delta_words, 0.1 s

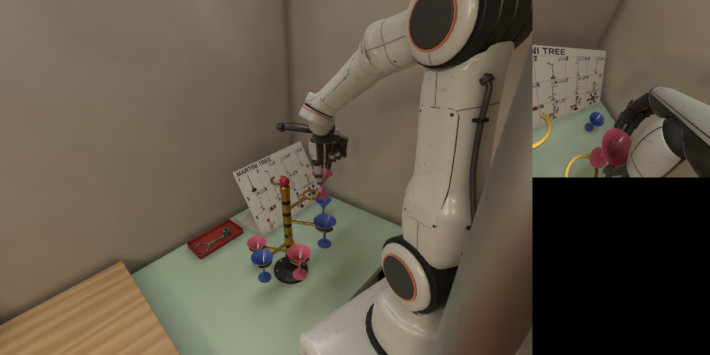R 147 457 847, 2 100 3, 35 -3 94, 63, tips 21 22 177, 34 107 178, 9 107 178, -14 57 90, -30 56 81. Base. Camera 790, -4 48 88, 100 9 0

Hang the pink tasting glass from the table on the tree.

R left 3 up 2 tipnear 1 ccw 1 tipleft 1 close 3t500502500i500499500m500499500r500500500l500500500 B500500500
